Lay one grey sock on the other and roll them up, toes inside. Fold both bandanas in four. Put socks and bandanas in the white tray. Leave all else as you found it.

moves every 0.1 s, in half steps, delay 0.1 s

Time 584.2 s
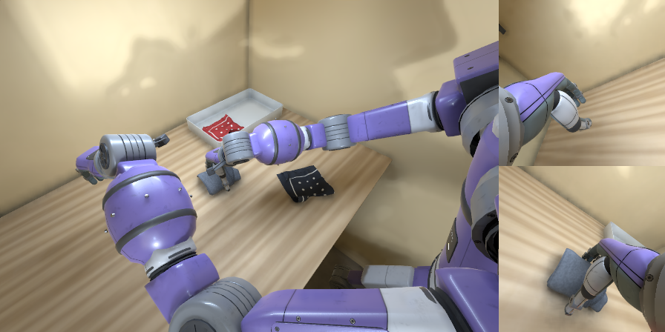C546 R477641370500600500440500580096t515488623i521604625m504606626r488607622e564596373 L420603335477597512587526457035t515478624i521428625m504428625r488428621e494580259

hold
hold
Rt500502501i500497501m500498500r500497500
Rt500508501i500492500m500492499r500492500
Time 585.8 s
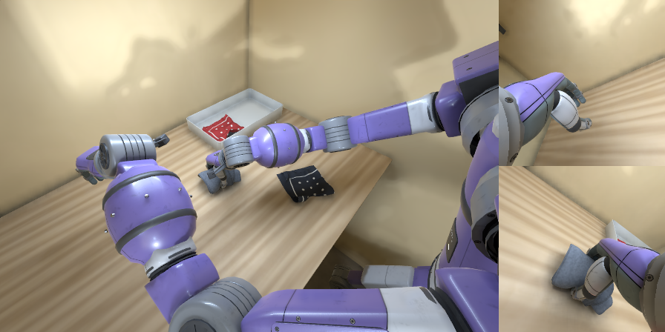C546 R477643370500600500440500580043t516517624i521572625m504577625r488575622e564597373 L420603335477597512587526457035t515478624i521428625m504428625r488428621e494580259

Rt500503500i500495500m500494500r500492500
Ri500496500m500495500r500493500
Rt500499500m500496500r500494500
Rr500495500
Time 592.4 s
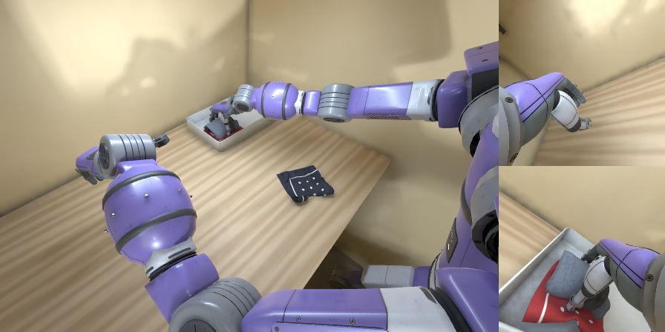C546 R472639439488599512430483569093t515492624i521598626m504602625r487602622e563581387 L420603335477597512587526457035t515478624i521428625m504428625r488428621e494580259

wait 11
R500496500
R502478498e515496515
R504460498e522494524
R504450496e522492524
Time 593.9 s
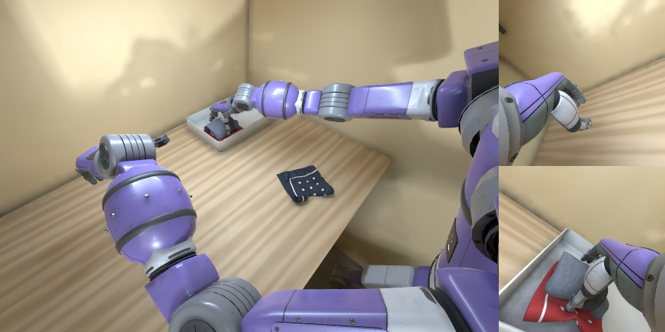C546 R473635439488599512430483569094t515492624i521598626m504602625r487603621e566580390 L420603335477597512587526457035t515478624i521428625m504428625r488428621e494580259

R505450494t500503500i500503499m500497500r500496500
R507448491t500509500i500498499m500491500r500491500
R514452483500502500500t500512500i500494499m500487500r500487500
R529456468496508496500t500511500m500488500r500487500
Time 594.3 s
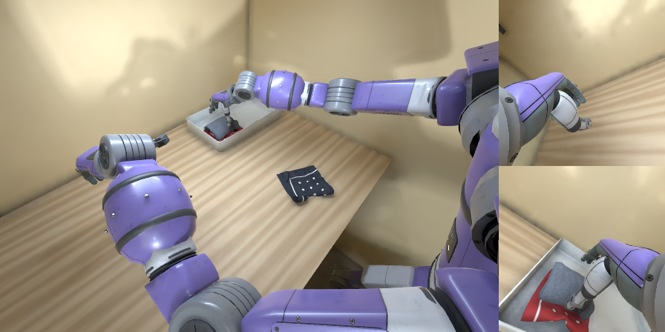C546 R474624437488599512430483569082t515498625i521595627m504596625r487596621e571579395 L420603335477597512587526457035t515478624i521428625m504428625r488428621e494580259

R542460452495512493500t500505500i500497498m500495500r500494500
R545470446495512493500t500505500i500494499m500495500r500496500
R540480453494510495500i500501500m500499500r500499500
R523488472496506498500t500508500i500499500m500497500r500498500
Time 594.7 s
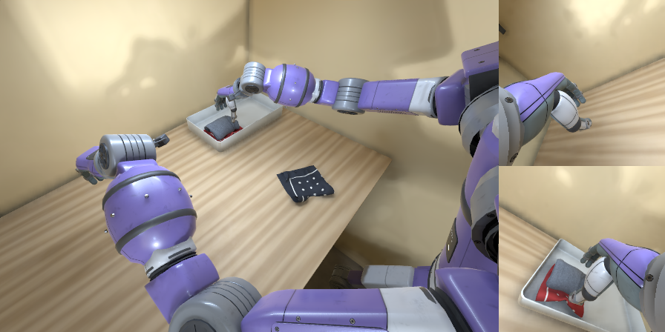C546 R483616427492599510436487575065t515507624i521588626m504586625r487586621e579582398 L420603335477597512586526457035t515478624i521428625m504428625r488428621e494580259

Rt500502500i500496500
R500502498498500498500i500497500
R500502500t500498500i500496500
B499500500
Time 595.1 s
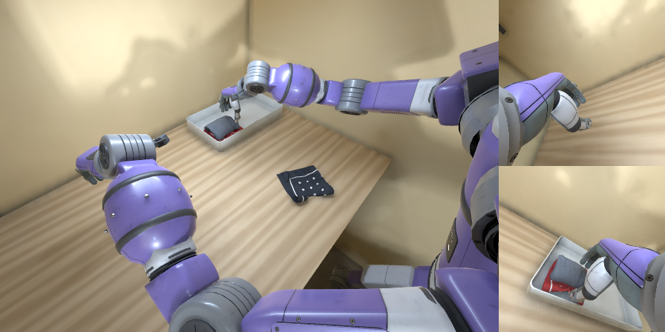C546 R485616425493599509437489577060t515510624i521587626m504585625r487585621e579582398 L420603335477597512587526457035t515478624i521428625m504428625r488428621e494580259

B492502497
B480505491
B466508484
B454511480
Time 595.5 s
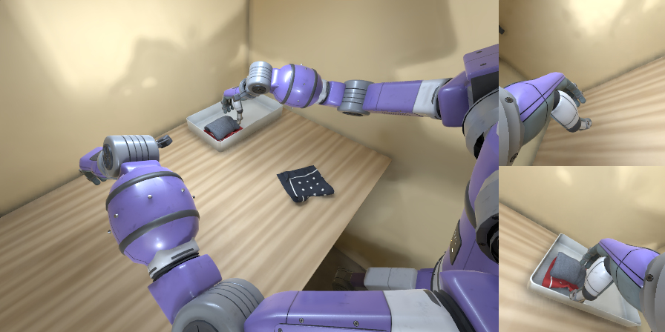C546 R491616423494599508438490578060t515510625i521584626m504584625r487585621e588582393 L424604335477597512586525455035t515478624i521428625m504428625r488428621e499580256

B446513476
B443514475
B445514475
B450513478
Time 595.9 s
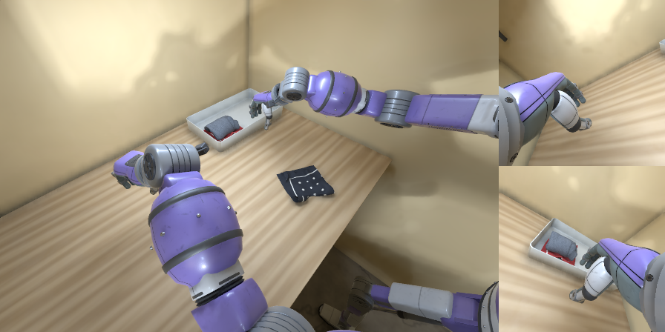C546 R520615413494599509444489582060t515510624i521584626m504584625r487585621e614582376 L446603330478597514582526449035t515478624i521428625m504428625r488428621e515580246

B459510482
B470507487
B484504492
hold
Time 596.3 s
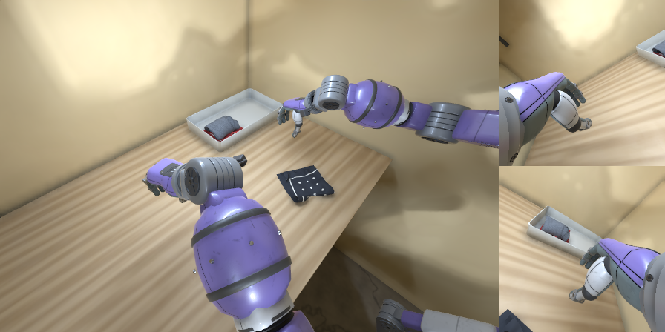C546 R539615405494599510448489585060t515510624i521584626m504584625r487585621e628582366 L461603325478596515580526445035t515478624i521428625m504428625r488428621e524580240

hold
hold
hold
hold
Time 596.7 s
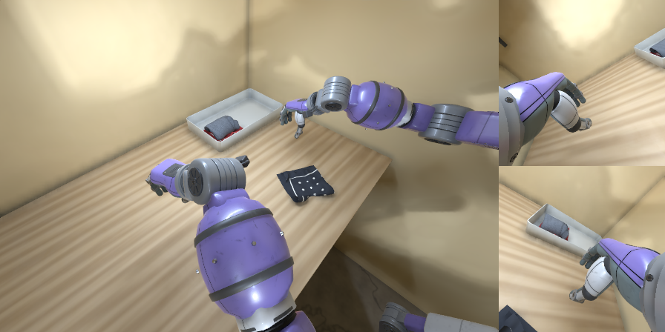C546 R538616406494599509448489585060t515510624i521584626m504584625r487585621e627582366 L461603327479597515580526445035t515478624i521428625m504428625r488428621e524580240

hold
hold
R508514475498506500500
R517526445494512497500
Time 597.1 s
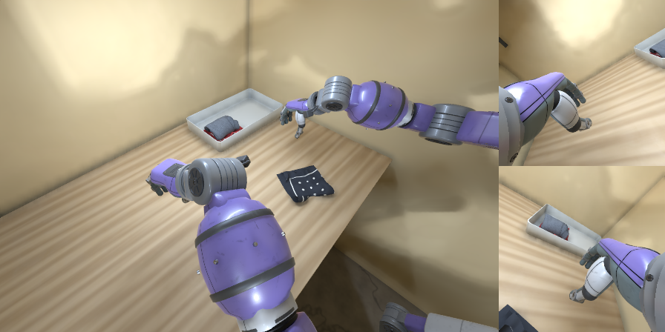C546 R538616405494599509449489585060t515510624i521584626m504584625r487585621e628583366 L461603326479597515579526445035t515478624i521428625m504428625r488428621e524580240

R523536424492514495500
R524542412492516495500
R526550412492518495500
R523554418492518495500
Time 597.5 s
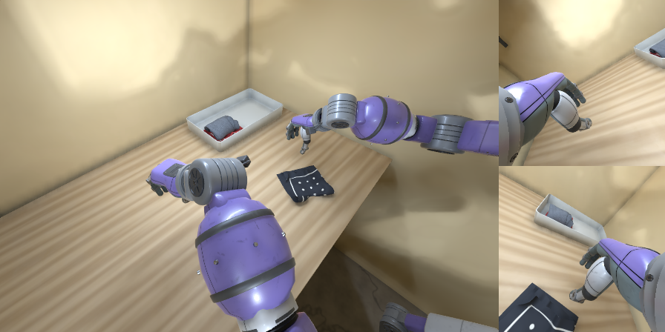C546 R544624388498600505459495591060t515510624i521584626m504584625r487585621e630591361 L461603326479597515579526445035t515478624i521428625m504428625r488428621e524580240

R520552430492514497500e504530478
R515542449494510497500
R508524473
hold
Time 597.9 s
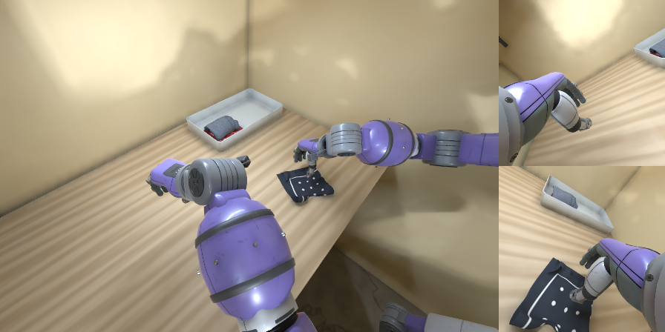C546 R548634375500600501467499595060t515510624i521584626m504584625r487585621e631596358 L461603326479597515579526445035t515478624i521428625m504428625r488428621e524580240

hold
hold
R500506500
R500520500
R500530500
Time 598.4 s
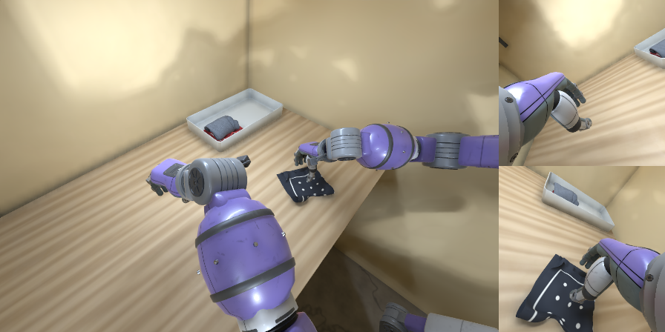C546 R548635374500600500468500595060t515510624i521584626m504584625r487585621e631597357 L461603326479597515579526445035t515478624i521428625m504428625r488428621e524580240

R500532502
R500530502
R500530500
R500526500
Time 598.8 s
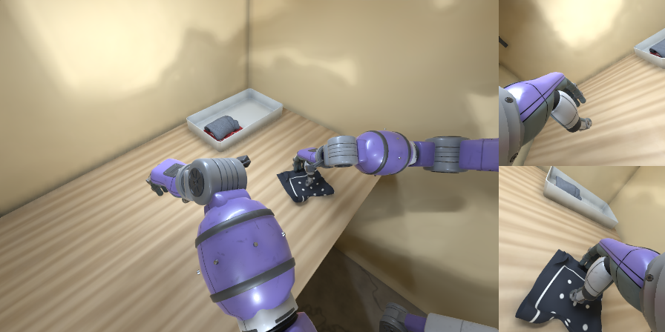C546 R548642374500600500468500595060t515510624i521584626m504584625r487585621e632599355 L461603326479597515579526445035t515478624i521428625m504428625r488428621e524580240

R500514500
hold
R502510498i501500500
R502508498
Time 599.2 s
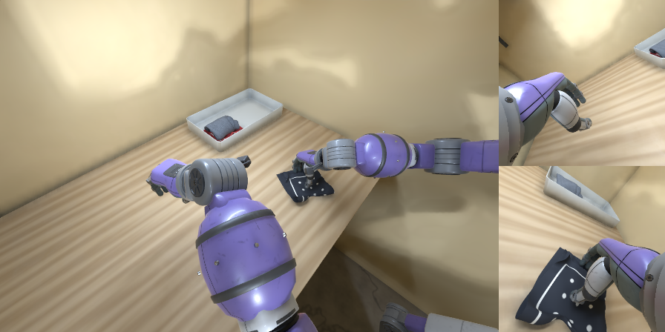C546 R548643374500600500468500595060t514509624i521584626m504584625r487585621e632599355 L461603326479597515579526445035t515478624i521428625m504428625r488428621e524580240

R502506500
Rt501500500m500501501
hold
R503506490500498500500
R504506472500492500500
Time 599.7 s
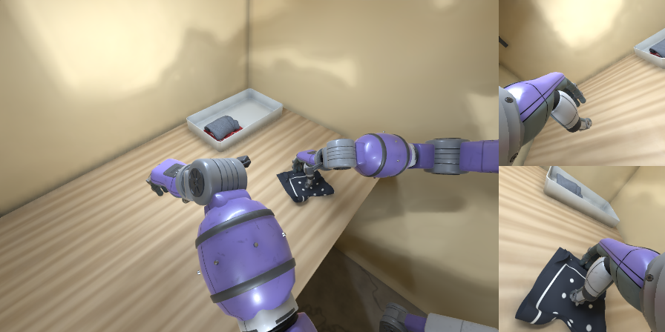C546 R548643373500600500467500594060t515510624i521584626m504585625r487585621e632599355 L461603326479597515579526445035t515478624i521428625m504428625r488428621e524580240

R506506460498488498500
R506506456498486498500m500499501
R506506456500486500500
R506506456500486500500m500498501
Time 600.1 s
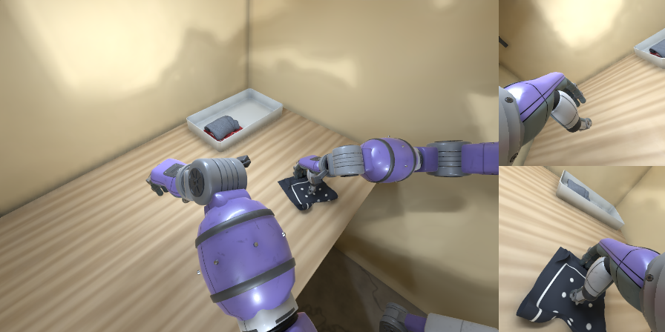C546 R549643365500600501458499591060t515510624i521584626m504586626r487585621e634601354 L461603326479597515579526445035t515478624i521428625m504428625r488428621e524580240

R506506456498486500500t501499500m500498500
R506506454498486498500m500498500
R508506457498488498500m500498500
R506506456498488500500t501498501m500498500
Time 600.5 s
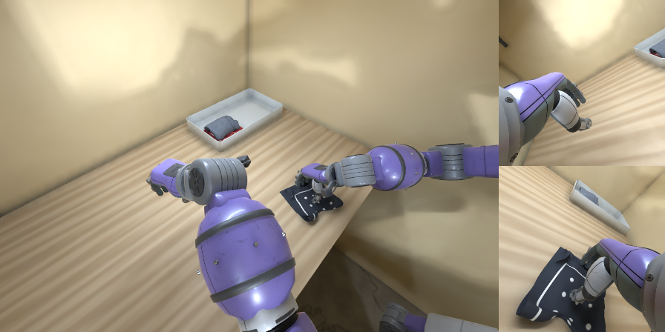C546 R550643356500600501450499586059t516510624i521584626m504585626r487585621e636602353 L461603326479597515579526445035t515478624i521428625m504428625r488428621e524580240

R506506456498486500500
R506506456498486498500
R508506457498486498500t500498500
R506506456498486500500t500497500
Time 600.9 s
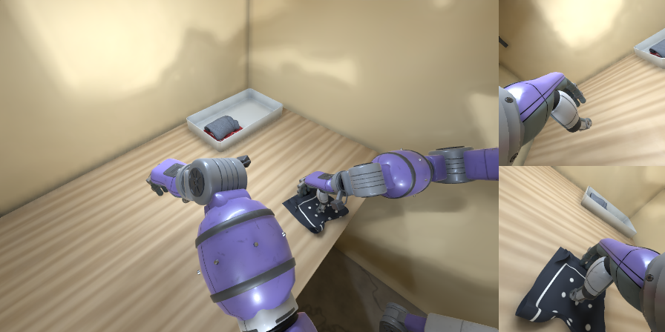C546 R551643347500600500441500581059t515510625i521584626m504584626r487585621e637604351 L461603326479597515579526445035t515478624i521428625m504428625r488428621e524580240

R506506456500486500500m501499500
R506506456500486500500t500501500i499499500m501498500r500496500
R508506457500486500500t500506500i499496500m500497500r500494500
R506506456500486500500t501509499i500494499m500497499
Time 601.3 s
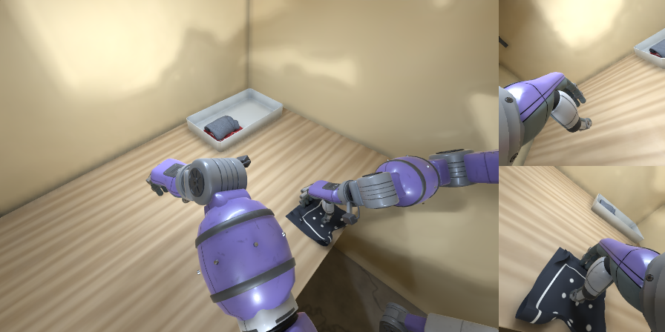C546 R552643338500600500433500574055t514512625i521583626m504582625r488581621e638605350 L461603326479597515579526445035t515478624i521428625m504428625r488428621e524580240

R506506456500486498500t501506499m500496499r500495500
R506506456498486498500i500496500m500495500r500494500
R505504466498490500500r500494500
R504504482i500498500m500497500r500495500
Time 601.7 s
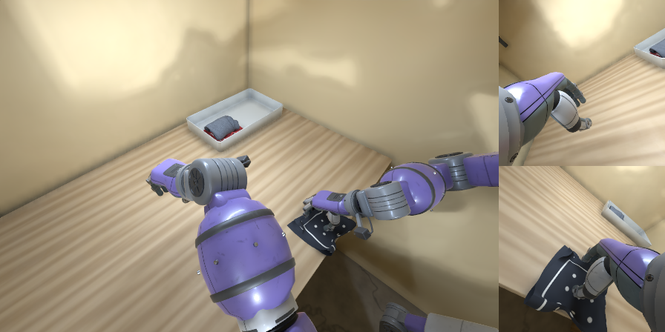C546 R553643330500600500427500568043t515519624i521577625m504577625r488574621e638607348 L461603326479597515579526445035t515478624i521428625m504428625r488428621e524580240

R503504492500498500500i500498500m500497500r500496500
hold
hold
R500504500r500499500
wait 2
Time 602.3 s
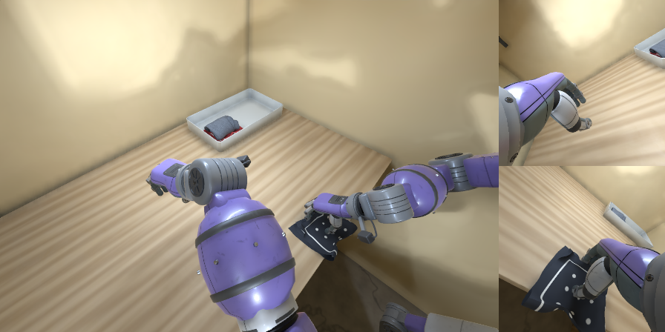C546 R553643329500600500426500567041t515519624i521575625m504574625r488570621e638607348 L461603326479597515579526445035t515478624i521428625m504428625r488428621e524580240

hold
R504504496
R511502491
R515502487
R515504485
R513504489
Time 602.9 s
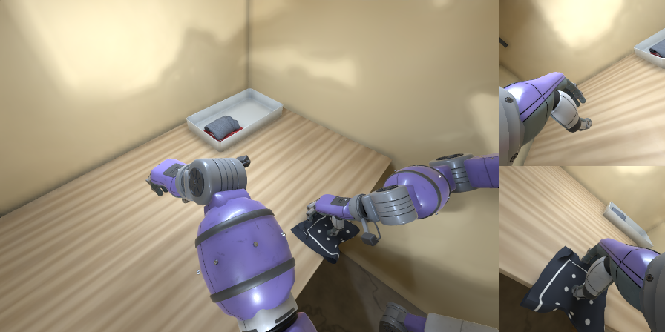C546 R555643327500600500426500567041t515519624i521575625m504574625r488570621e639608347 L461603326479597515579526445035t515478624i521428625m504428625r488428621e524580240

hold
Rr500499500
hold
hold
hold
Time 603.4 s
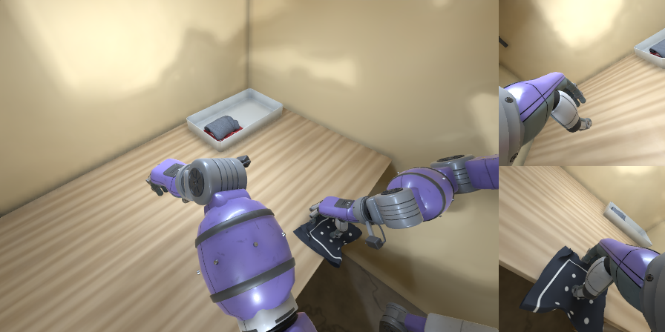C546 R556643326500600500426500567041t515519624i521575625m504574625r488569621e640608347 L461603326479597515579526445035t515478624i521428625m504428625r488428621e524580240

hold
R500482500t500498500r500501500
R502464498t500498500m500501500r500504500
R502458498t500498500i500501500m500502500r500507500
R505460494502500502500t500497500i500504500m500504500r500509500
